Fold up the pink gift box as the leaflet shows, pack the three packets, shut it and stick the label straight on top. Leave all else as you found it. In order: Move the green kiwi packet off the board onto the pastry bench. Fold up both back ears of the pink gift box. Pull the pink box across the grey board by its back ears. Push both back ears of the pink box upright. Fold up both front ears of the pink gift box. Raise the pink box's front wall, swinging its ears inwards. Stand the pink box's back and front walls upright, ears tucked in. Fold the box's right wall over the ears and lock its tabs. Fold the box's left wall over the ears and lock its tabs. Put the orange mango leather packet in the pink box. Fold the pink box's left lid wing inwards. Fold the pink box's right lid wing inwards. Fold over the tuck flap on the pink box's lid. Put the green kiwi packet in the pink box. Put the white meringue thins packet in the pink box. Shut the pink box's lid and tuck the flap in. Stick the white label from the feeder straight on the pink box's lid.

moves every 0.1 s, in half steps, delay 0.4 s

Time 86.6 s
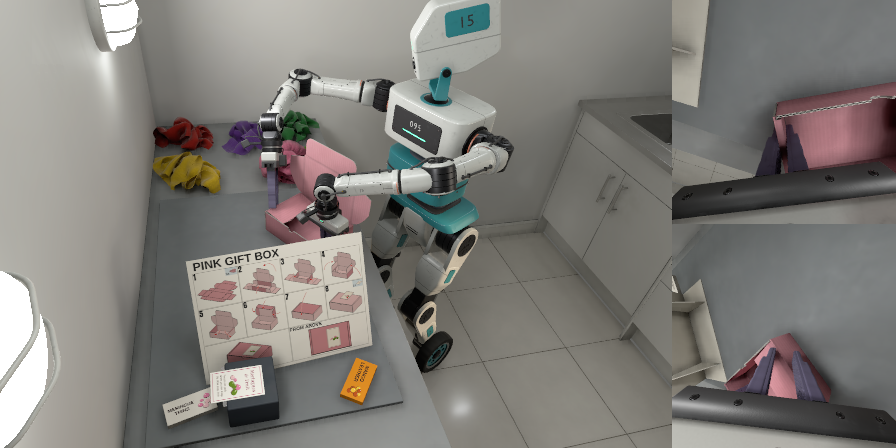C539 R463744565506585448506551586031e476684672 L509759528508599508429500570009e576675515

hold
hold
hold
R499532496506498497500 L500532506501504499500
R500520494506482497500 L500530506501500499500
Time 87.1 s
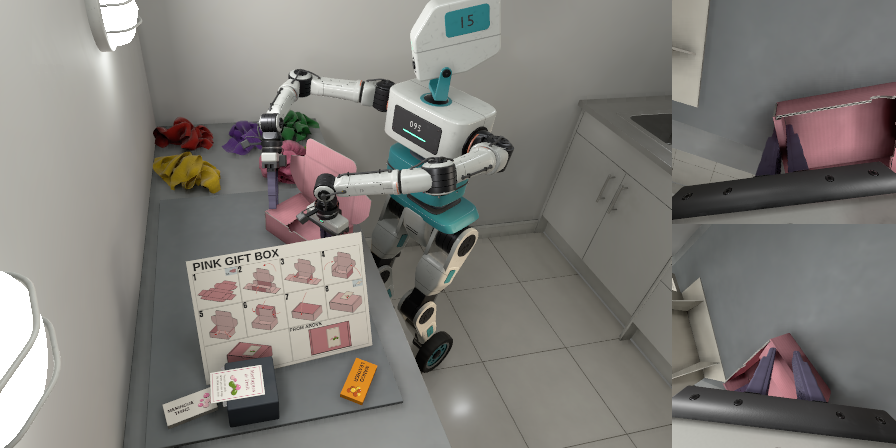C539 R463744565506586449506551586031e476684672 L509759528508599508429500570009e576675515

R503510492507466499500e497500466 L500526503503496500500
R507510493506450500500e496504453 L501526501504496499500
R516512496504436499500e498516446
R520520503503426497500e498520435
R524532507507424499500e502516422
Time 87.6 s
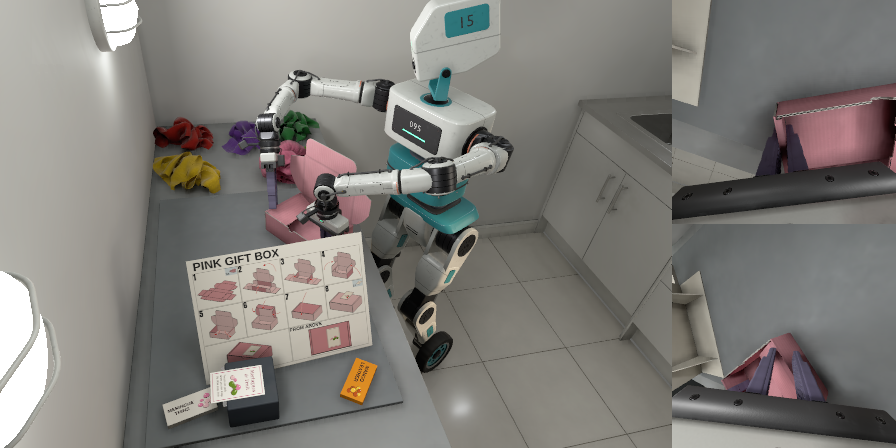C539 R463744565511586450499550587030e476684671 L509759528508599507428501569009e576675515

R517540511523432512500e511498405
R514542511537444526500
R508540506539466531500
R503538503534488531477
R499530501529498530500
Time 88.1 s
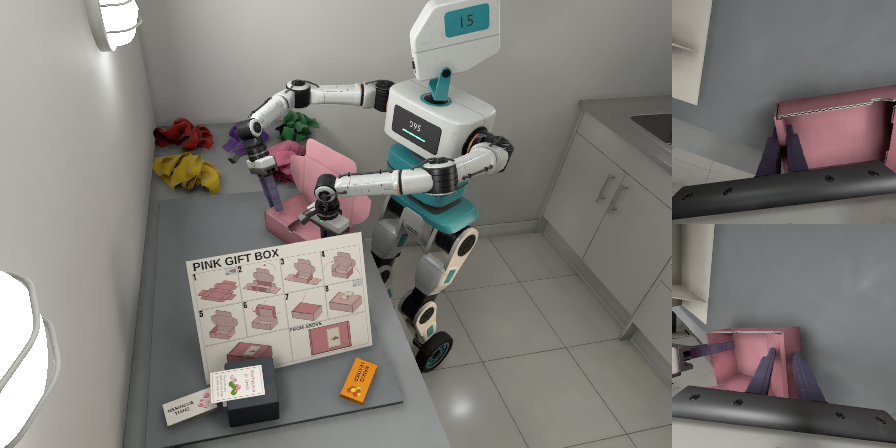C539 R466746565534587465454548574031e476687656 L509759528507599508427500568009e576675514

R494520503528500526500
R491506503517500514500
R491500503504500504500
R490500504
R490500504503500503500
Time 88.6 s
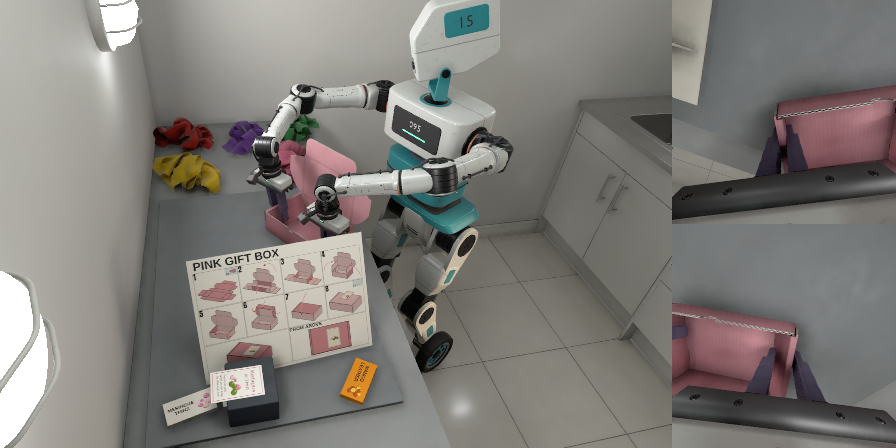C539 R469755567513599504427507568030e481683637 L509759528507599508427500568009e576675515

R493500501
R496498499
hold
R497498497500500500497
R497502497
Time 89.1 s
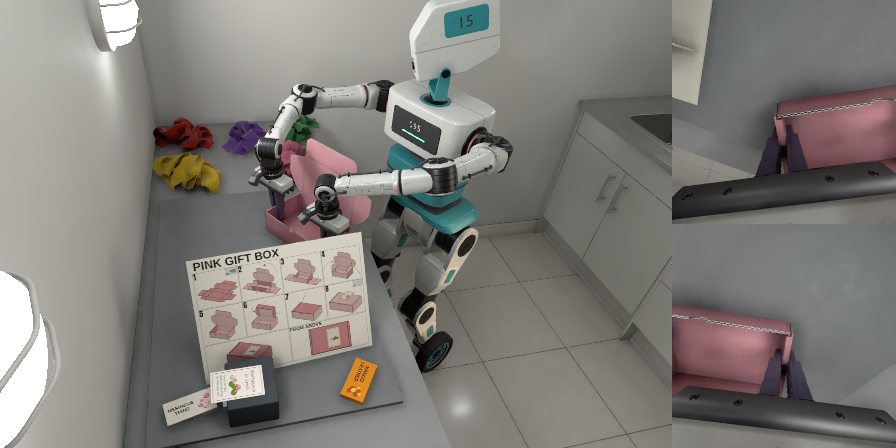C539 R467754568509599508427501568009e482681634 L509759528507599508427500568009e576675514

R497506497
R497512497
R497516497
R497522497
R499532499e499508499
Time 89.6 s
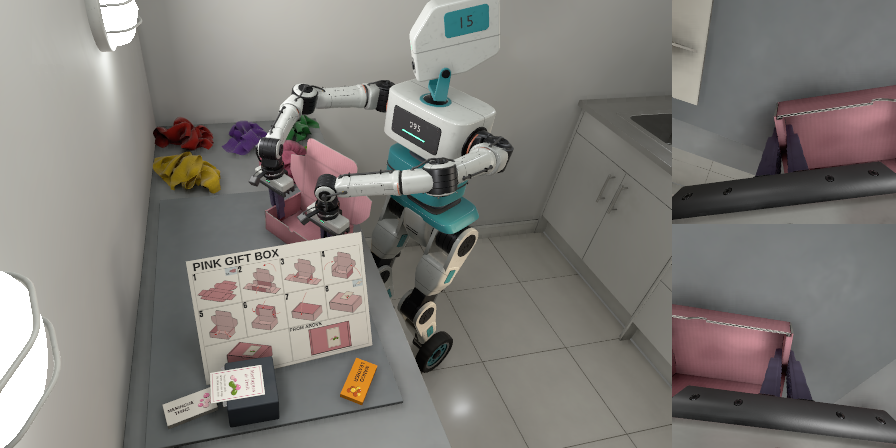C539 R467754568507599509427499568009e482681633 L509759528507599508427500568009e577675514

R499542499e499512499
R499552499e499518501
R499558499501500499504
R497564500
R497564500 L500526503
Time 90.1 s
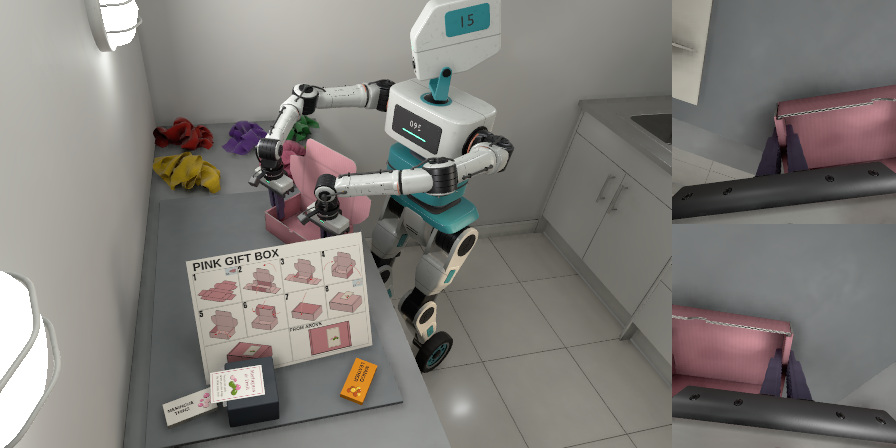C539 R467755568508599509427500568009e482681633 L509759528507599508427500568009e576675515

R499560501501500496505
R501550501503500497492
R501538501
R501534501503500497504
hold
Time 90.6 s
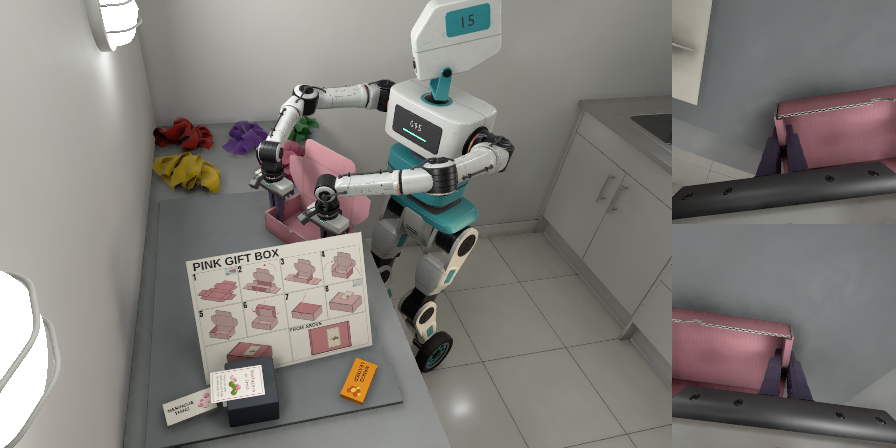C539 R467758568507599508427500568010e482682633 L509759528507599508427500568009e576675515

hold
hold
R501534501503500497504
hold
hold
R501518501503500497529
R501506501
R501502501
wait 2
R499496501
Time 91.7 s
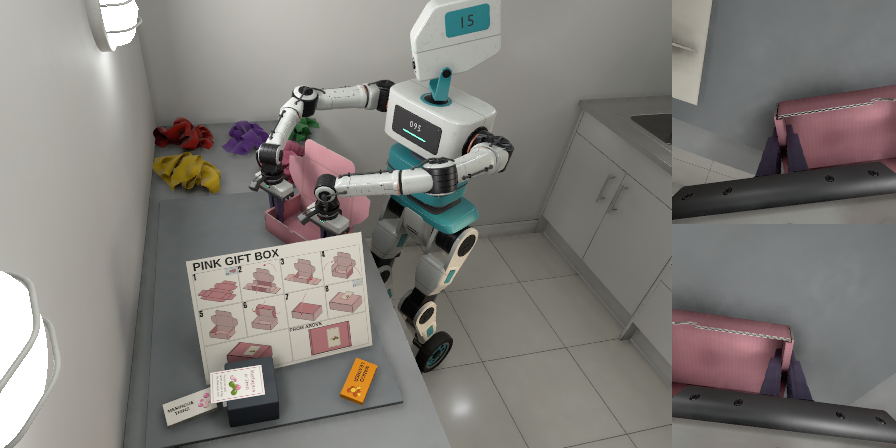C539 R466759568507599508427500568009e482683633 L509759528507599508427500568009e576675515

R497458500
R496414499
R489396508499500499500e501446513
R479402524496500499503e497448531
R464418541490500501500e488460562
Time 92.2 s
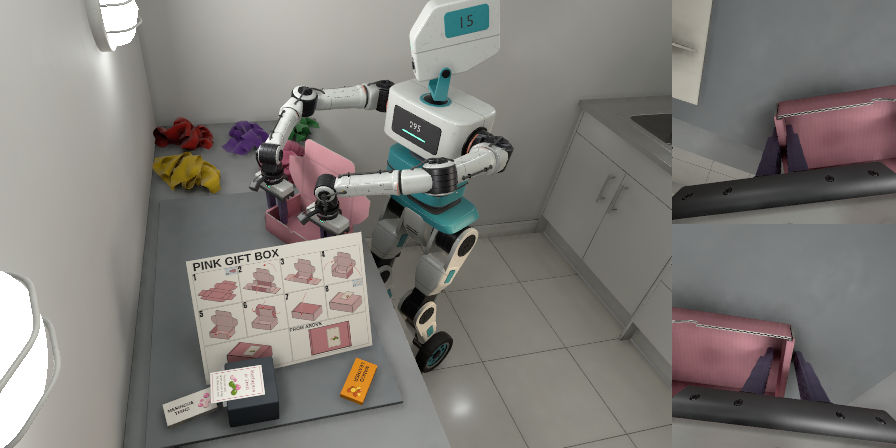C539 R467758568508599509427500568038e482683634 L509759528507599508427500568009e576675515

R451432556484500501500e482474585
R443442565482500501500e484482595
R443448567480502503500e488488593 L501524501
R454442565480502505500e496488596 L501516501
R475432561480502505500e503488595 L504508504501498499500
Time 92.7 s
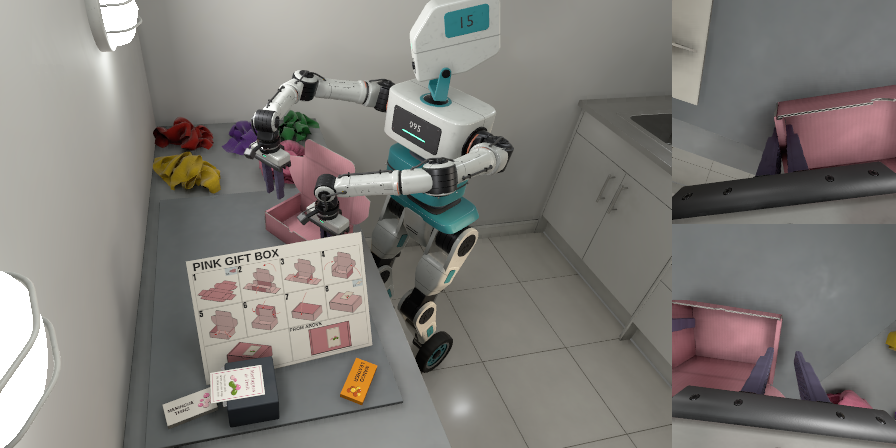C539 R463733573507600504427502568039e481671642 L509759528507599508427500568009e576675515

R514426543484506513500e511482582 L510506510501490499500
R551424526490510518500e516474565 L517504520501480499500
R573426512493510521500 L528504534501466499500
R578430505494508520500 L532504544501452499500
R579432504493508518500 L532504553501448499500
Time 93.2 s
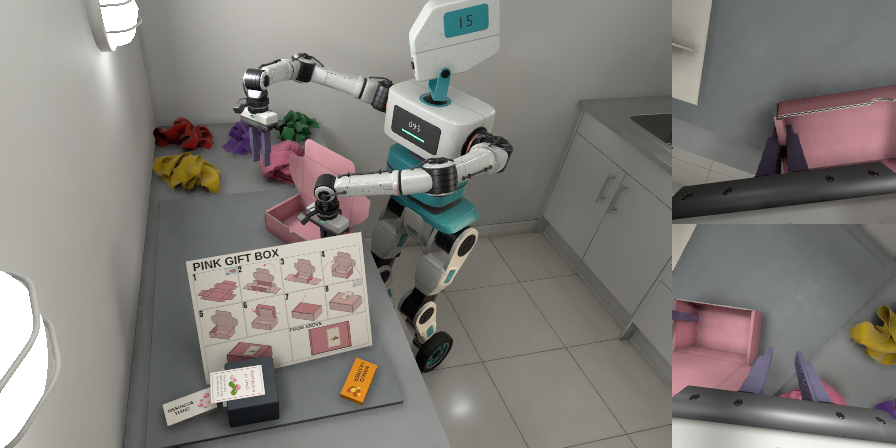C539 R451716591503599485427513568041e479667668 L509759528507599508426500568009e577674514

R579432504491510517500 L529504555501448499500e517472494
R579432504493510518500 L522504560501448499500e508472503
R576434504493508518500 L518504561503448500500e501476507
R562446503494506514500 L514504562503446500500e496476513
R545462503497504508500 L508504565503446500500
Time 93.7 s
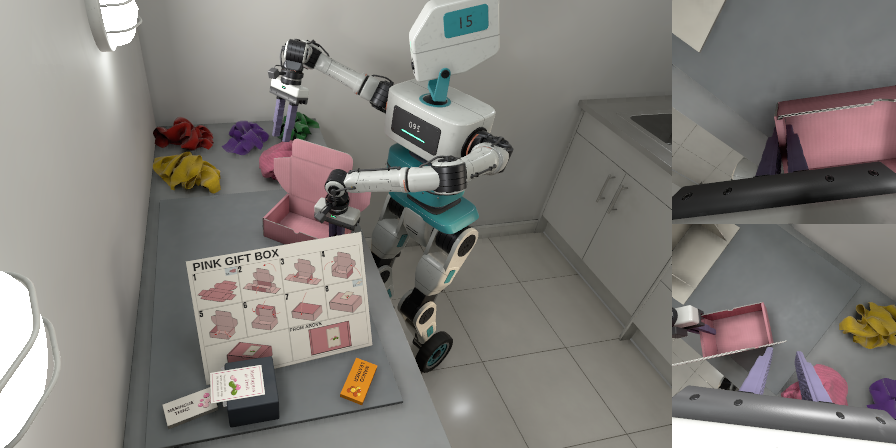C539 R469695595482595476431505573041e483659681 L516759538504599510408500539009e582670511

R523482500499502504500 L499504568503448500500
R507496499 L495504564503450500500
L492504549503462500500
L494504534503476500529
L496504518503486500500
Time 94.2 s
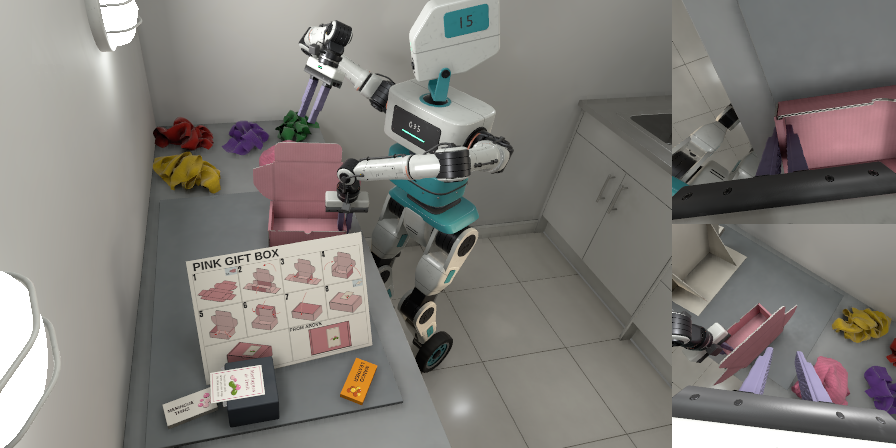C539 R487679597466590472437500577041e488649681 L520759554498599511401500489009e582662514

hold
hold
hold
hold
L500496500
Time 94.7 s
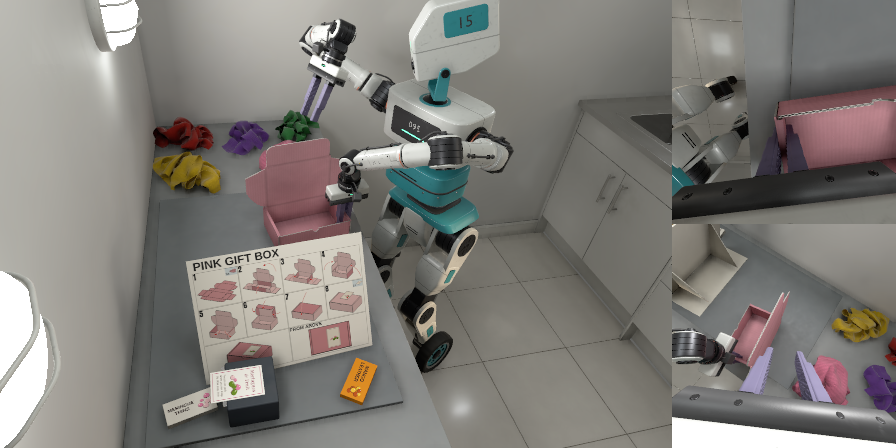C539 R488678596465590472437500577041e489648680 L519759564495599510409500459009e578658520

L500478500
L500454497e514472503
L501426496
L503408492499502501500
L503414475496510499500
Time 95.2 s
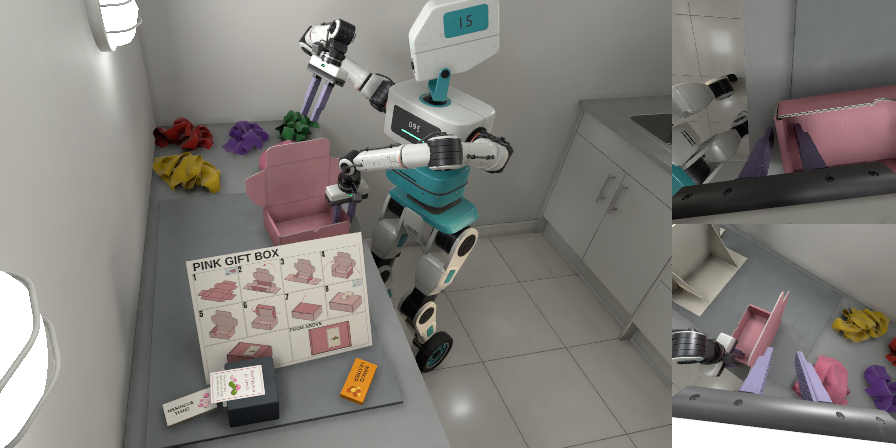C539 R488678596466590472437500577041e489648680 L519760565495599511409500459038e578659519

L500430452492518497540
L499458425487528498540
L501484401482538498540e520498483
L502494391480544497540e519502485
L500494388479544498540e519504485
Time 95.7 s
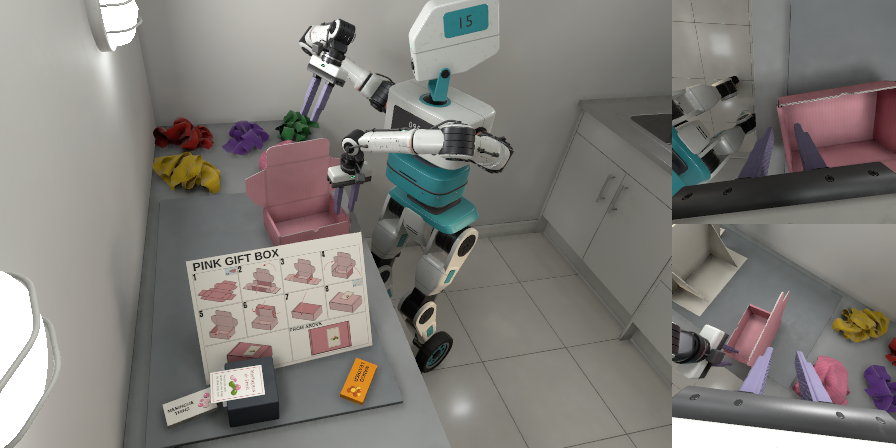C539 R488678596466590472437500577041e489648680 L520740562495599510408499461038e584650519

L500494391479542498531
L498494395479542498500
L499496414482534498500
L499496439487524498500
L497498469493512499500
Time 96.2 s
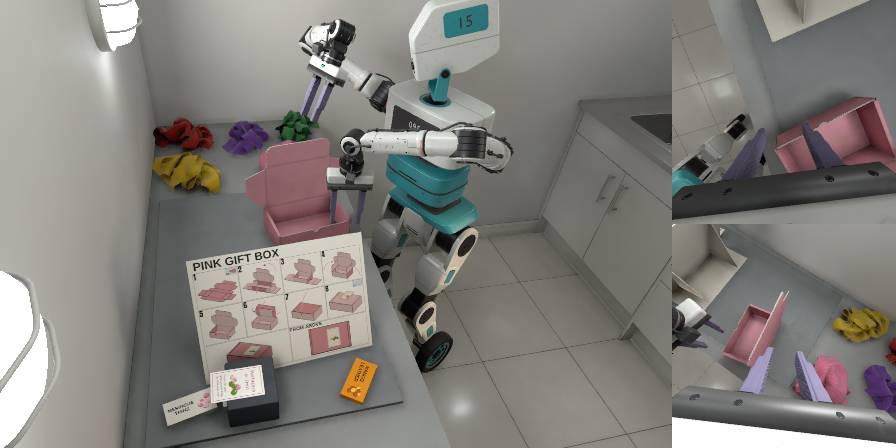C539 R488679596466590472437500577041e489648680 L520734536497600495400497496077e590650514

L499500490497504500500
hold
hold
hold
hold
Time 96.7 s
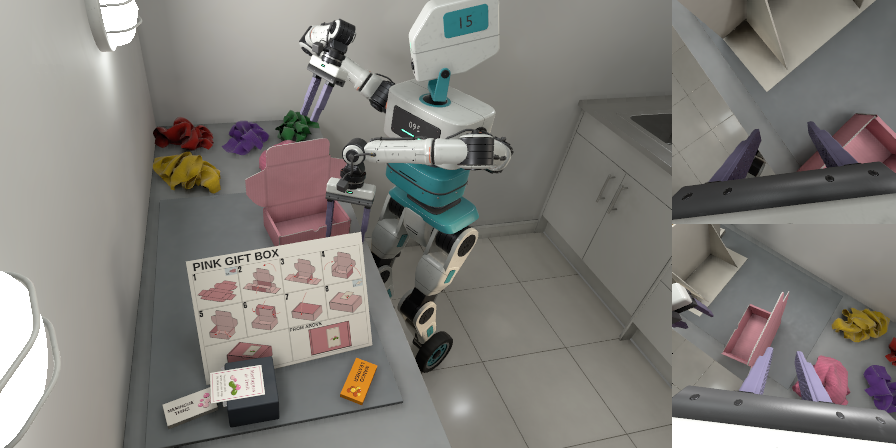C539 R488679596466590472437500577041e489648680 L519733516496598483403500523086e594652511

R500498500 L501500501
R501496501 L503500503
hold
R501500501
hold
hold
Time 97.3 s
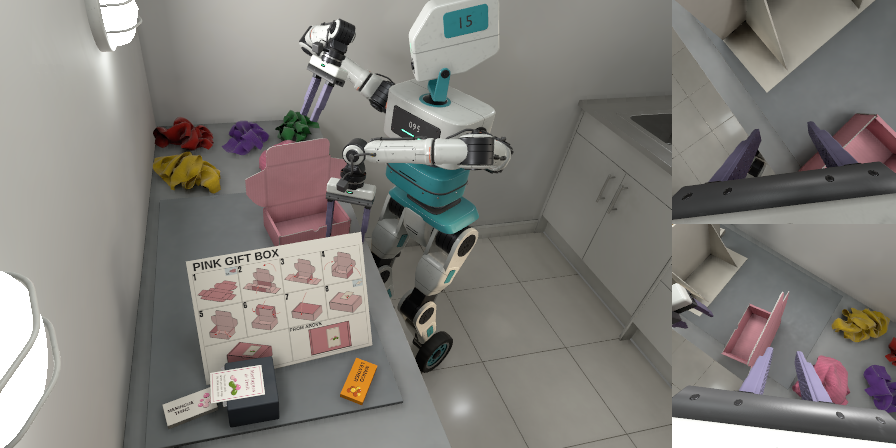C539 R488678596466590472437500577041e489648680 L519733516496598483403500523086e594652511

B500500501
B500500507
B500500516
L500500500 B500500525
R500500497 L501500499 B500500534
B500500542
R501500499 B500500549
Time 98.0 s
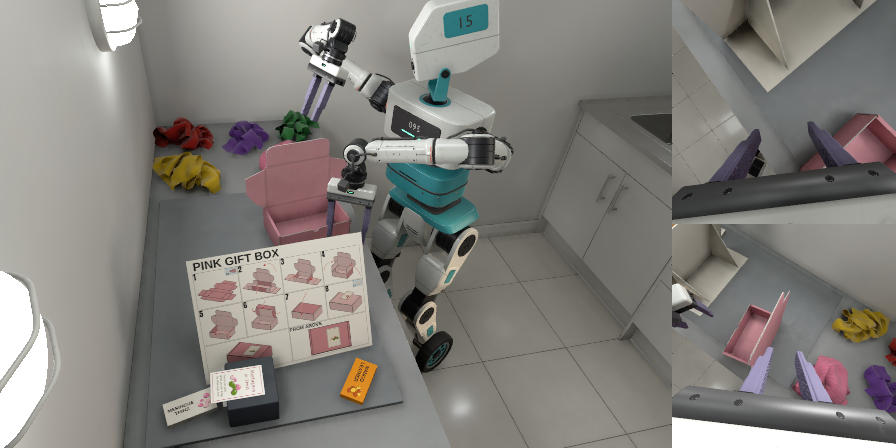C539 R488678596466590472436500577041e488648680 L520733516496598483403500523086e595651511

B500500556
R501500499 L501500499 B500500562
B500500568
B500500572
B500500576
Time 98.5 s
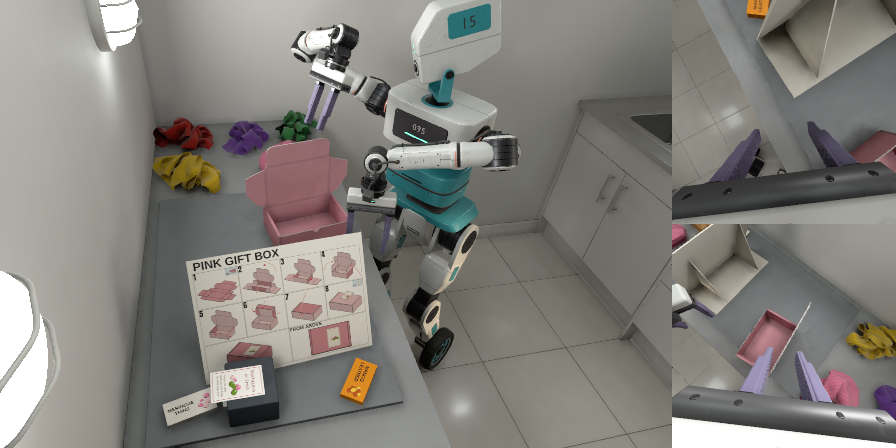C539 R493678580470590467426500567041e482648663 L536733506498598482400500509086e611651511

B500500578
L501500501 B500500580
B500500580
B500500580
B500500579
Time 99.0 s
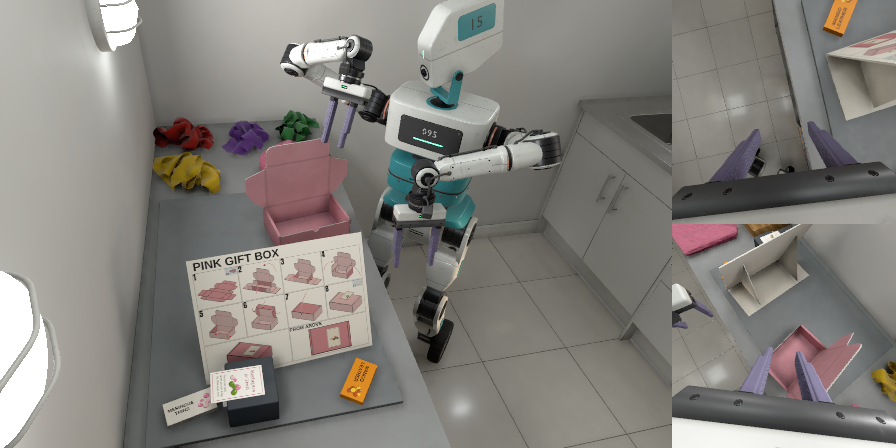C539 R509678553480590461411500546041e476648630 L570733493503598483402500482086e641651517

B500500577
B500500573
B500500568
B500500563
B500500558
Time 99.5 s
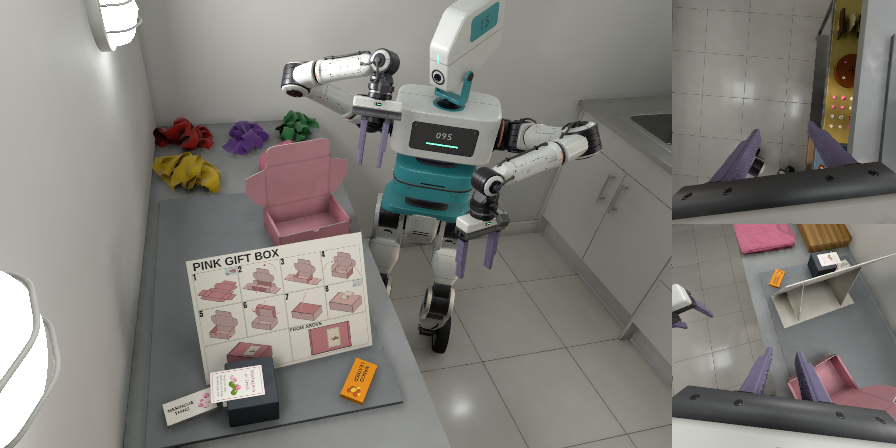C539 R535678529492590457401500517041e480648592 L611733489508598484412500453086e671651534

L499500499 B500500551
B500500544
B500500536
B500500527
R497500500 B500500518
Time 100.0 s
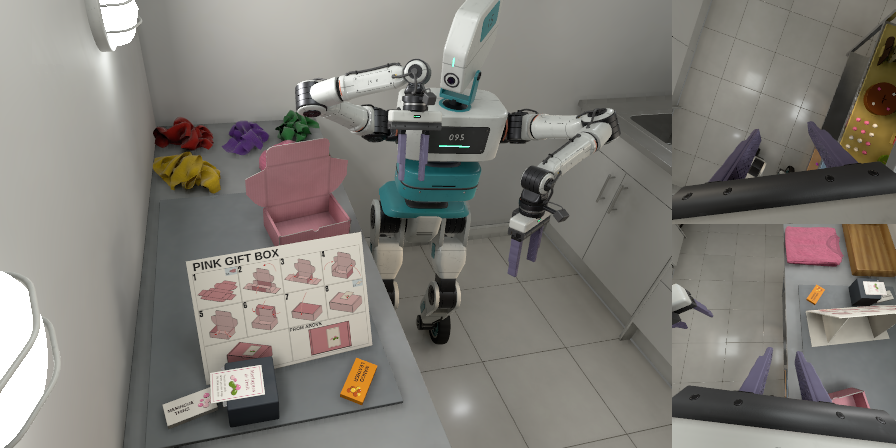C539 R561678515504590456400500491041e492648562 L645733496511598487426499432086e692651555

L497500500 B500500510
hold
R499500501
hold
hold
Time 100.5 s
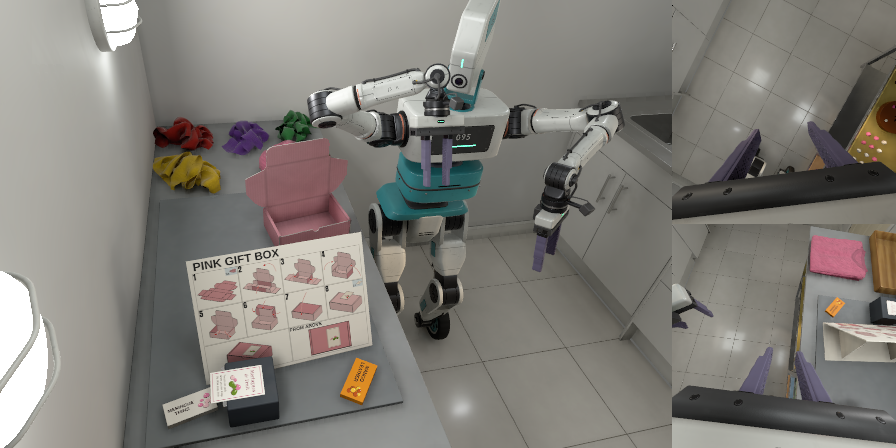C539 R575678511509590457402500478041e501648549 L661733503513598488435500424086e700652567

hold
B502500500
B508500500
B517500500
B527500500
B536500500
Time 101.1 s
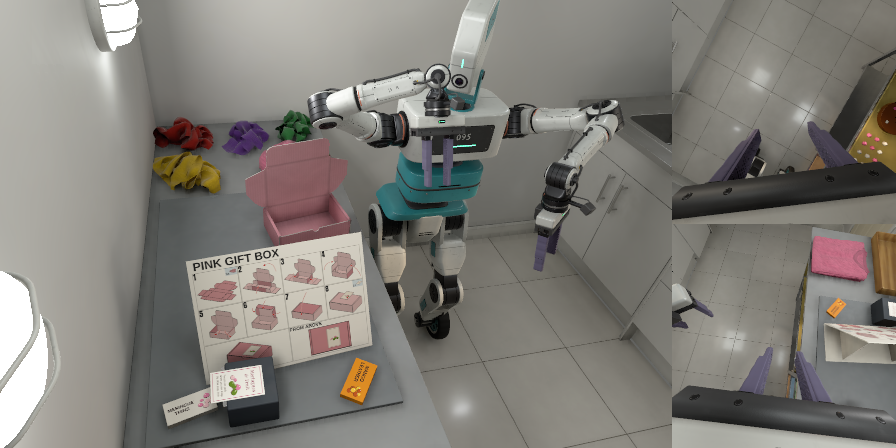C539 R576678511510590457402500478041e501648549 L661733503513598488436500423086e700652567

B544500501
B550500501
B556500500
B561500500
B564500501
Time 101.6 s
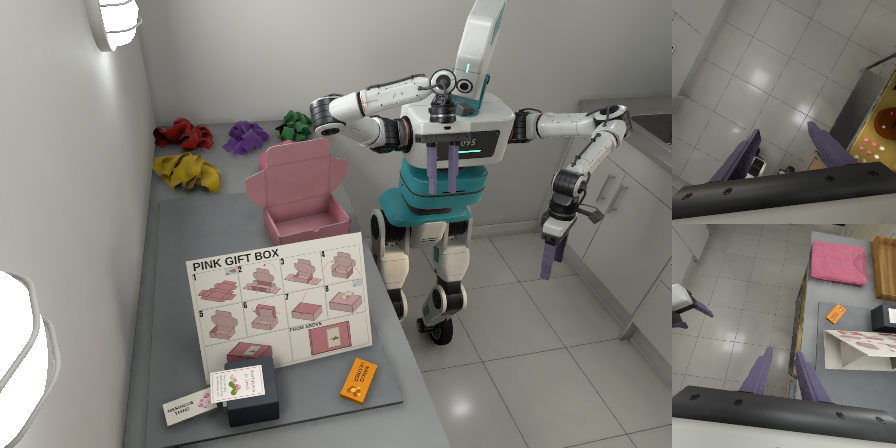C539 R578678500510590457402500478041e503648538 L664732492513598488436500423086e702651556

B567500501
B568500500
B568500500
B567500501
B565500501
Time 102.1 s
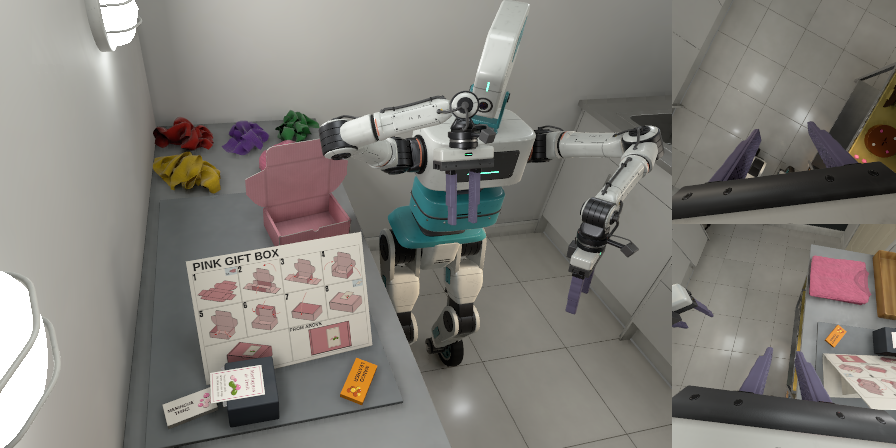C539 R585678469510590457403500478041e510648507 L671733462513598488436500423086e709651526

B561500500
B556500500
B551500501
B544500501
B536500500
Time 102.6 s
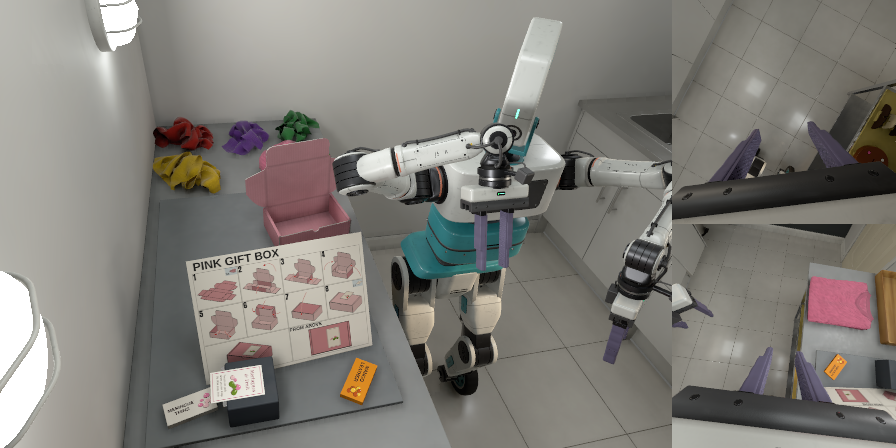C539 R594678433510590457403500477041e519648470 L679733425513598489436500423086e718652490

B528500500
B519500500
B510500500
B502500498
B499500493
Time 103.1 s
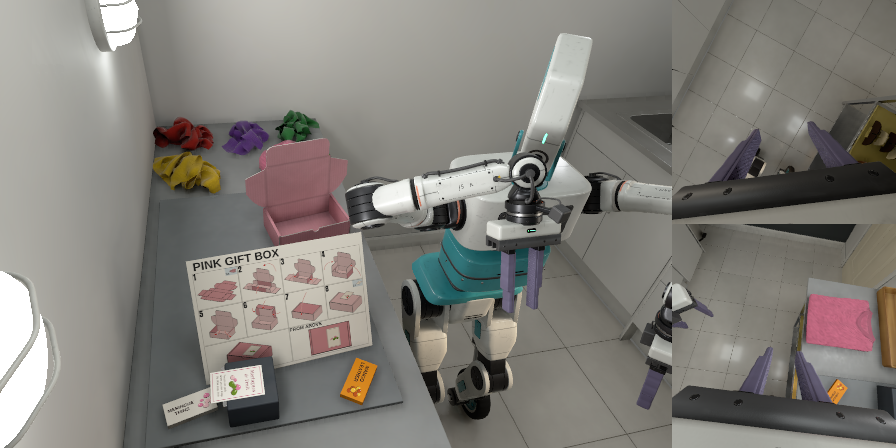C539 R600678406510590457403500477041e525648444 L686733399513598489436500423086e724652464

B499500485
B500500476
B501500468
R497500500 L497500500 B501500461
B500500454
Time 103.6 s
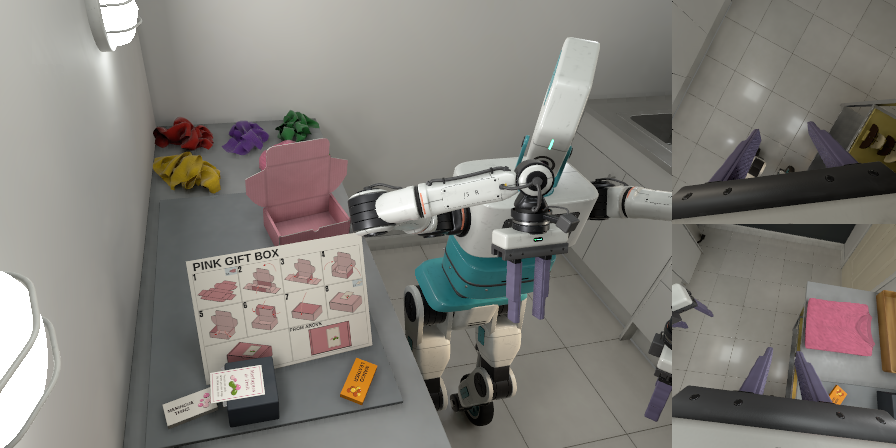C539 R600678402509590457402500478041e525648440 L686733394513598488436500424086e724652458

B500500447
R499500501 B500500441
L499500499 B500500436
B500500431
B500500427
